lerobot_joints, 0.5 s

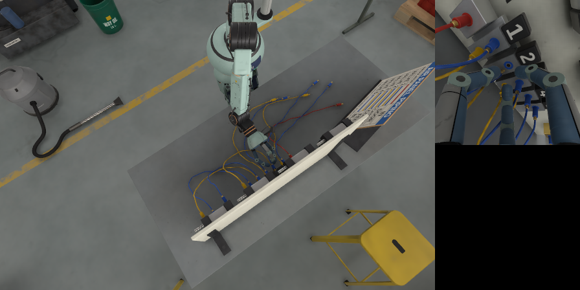R joints 36 51 104 -43 -59 78, 626 -284 969, 96 2 -28, 16 -87 48, 25, tips 0 -20 147, 18 10 147, -18 10 146. Torso joints 314. Base. Camera 835 -601 2083, -35 14 -93, 55 83 -8
{"j1.pos": 35.6, "j2.pos": 50.8, "j3.pos": 103.6, "j4.pos": -43.4, "j5.pos": -58.5, "j6.pos": 77.8, "grip.pos": 18, "thumb_x.pos": 0.0, "thumb_y.pos": -20.4, "thumb_z.pos": 147.0, "index_x.pos": 18.1, "index_y.pos": 10.2, "index_z.pos": 146.6, "middle_x.pos": -18.0, "middle_y.pos": 10.1, "middle_z.pos": 146.4, "t1.pos": 313.7, "forward.pos": 0.0, "left.pos": 0.0, "turn_left.pos": 0.0}

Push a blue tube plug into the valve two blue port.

{"j1.pos": 36.0, "j2.pos": 57.2, "j3.pos": 102.4, "j4.pos": -39.2, "j5.pos": -72.6, "j6.pos": 73.0, "grip.pos": 18, "thumb_x.pos": 0.0, "thumb_y.pos": -20.5, "thumb_z.pos": 147.0, "index_x.pos": 18.1, "index_y.pos": 9.8, "index_z.pos": 146.7, "middle_x.pos": -18.0, "middle_y.pos": 9.8, "middle_z.pos": 146.9, "t1.pos": 313.7, "forward.pos": 0.0, "left.pos": 0.1, "turn_left.pos": 0.0}
